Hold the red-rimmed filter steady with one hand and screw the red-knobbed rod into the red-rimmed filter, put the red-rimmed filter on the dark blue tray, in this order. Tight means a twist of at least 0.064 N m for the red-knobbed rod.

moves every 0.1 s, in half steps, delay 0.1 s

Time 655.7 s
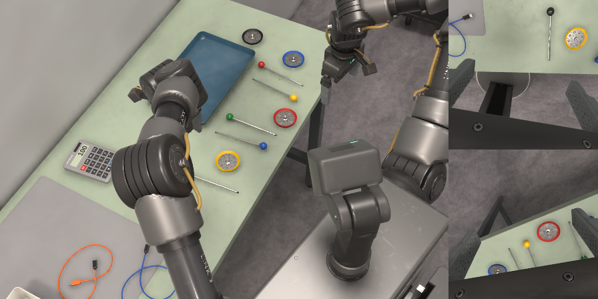C556 R551788490500600500434500425110e605695471 L454768435500600500566500575110e459685367

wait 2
R502498502502496500500
R503498505502490502500
R505496507503484505500
R508496510505478507500
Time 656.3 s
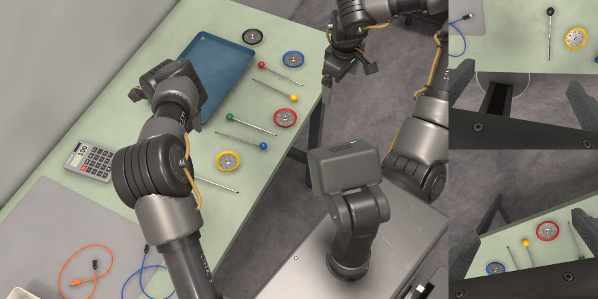C556 R551788490499600501437500422110e606695471 L454768436500600500566500575110e459685367

R511494515507472508500
R511496517508466508500
R512494519510460508500
R512496519512454511500e542518487
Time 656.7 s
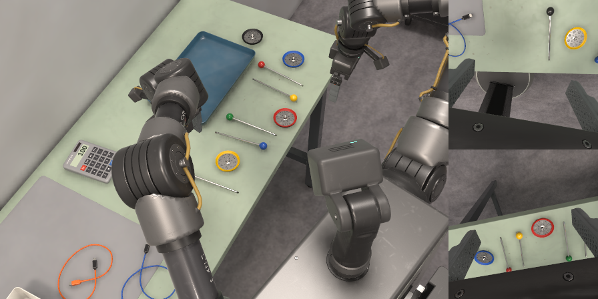C556 R553787493494600504452500413110e612697469 L454768436500600500566500575110e459685368

R512496521514448511500e546522486
R510498521516444510500e545530490
R507498522521440509500
R503500521523436509500
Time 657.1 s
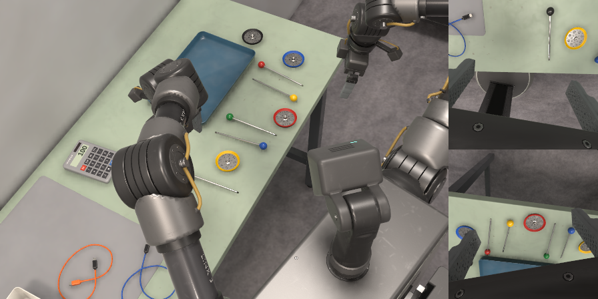C556 R555787497484598509484507401110e621702467 L454768436500600500566500575110e459685368

R500502520525434508500
R496504520527432506500e538548496
R492504519530430505500e535552498
R488504518532430503500e531556501
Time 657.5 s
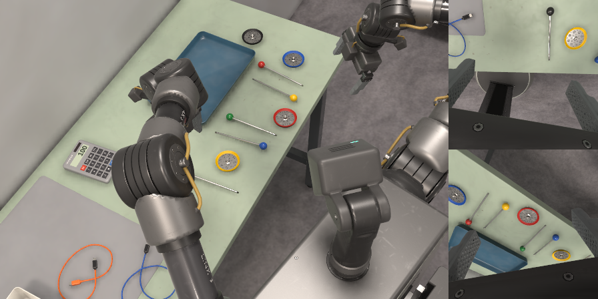C556 R555787502472595516533525409110e630711465 L454768436500600500566500575110e459685368

R484504517534432503500e524554501
R479504514534434502500e520552504
R475504511535434500500e513550507 L498500498
R473504510535438498500e508548508
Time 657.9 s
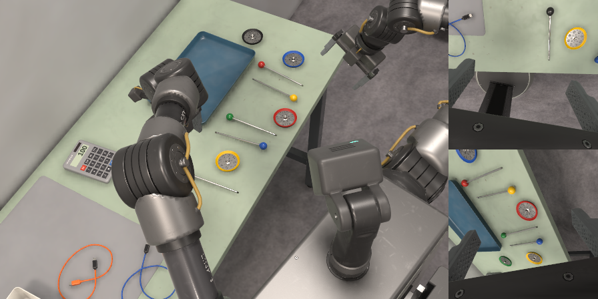C556 R552788505461590521568544441110e635721466 L454768436500600500566500575110e459685368

R471502510535442498500e504546509
R471500510533446497500e500540510
R470498508531450497500e500534510
R472498506527458498500e498532510
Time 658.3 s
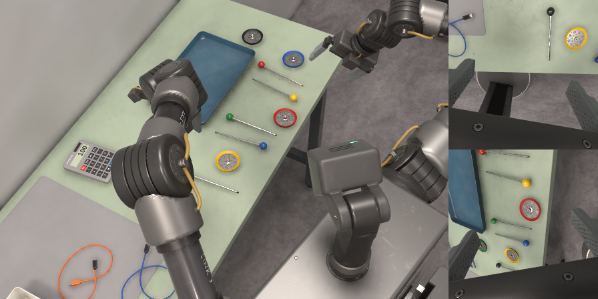C556 R546788507453585525584551484110e636730467 L454768435500600500566500575110e459685367

R474496505525464497500e498524508
R479496503523470499500e497520505
R484498500519476498500
R485498501513482499500
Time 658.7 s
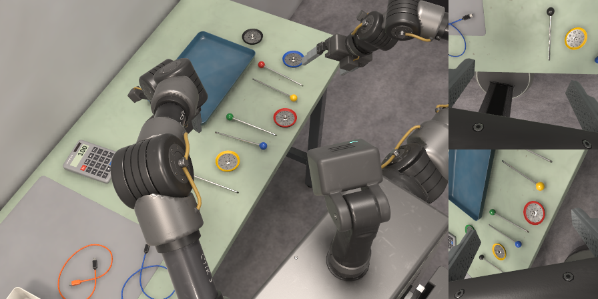C556 R542788508448581527586550513110e635736469 L454768435500600500566500575110e459685367

R492500500506490499500
hold
hold
hold
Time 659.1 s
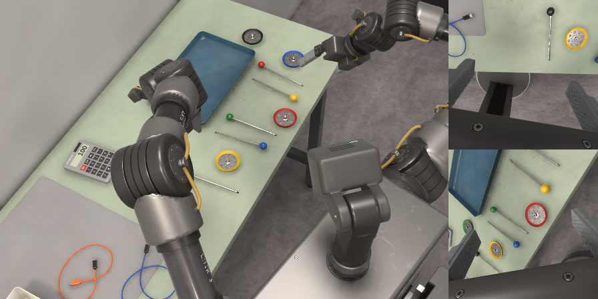C556 R540788508447580527585549521110e635737470 L454768435500600500566500575110e459685367

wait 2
R499502504500498498500
R495508513
R490520526500494500500
R483534541502490500500
